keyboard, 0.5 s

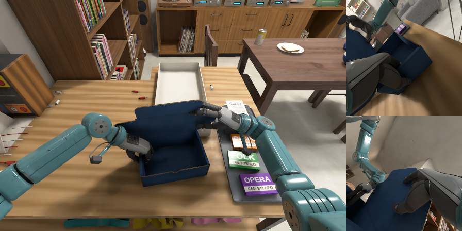R 79 419 388, -92 32 20, -35 -93 -11, 67, tips 15 9 124, 22 93 125, 2 88 125. L -116 564 320, 0 100 1, -99 0 -10, 3, tips 16 -38 124, 22 -56 125, 4 -56 124. Base. Head 0 46. Camera 599, 0 72 70, 100 0 0

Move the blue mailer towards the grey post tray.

R> x17 index -1 -8 0 middle 1 -3 0 L> a1 r6 w3 i1 x3 B 0 0 0.1
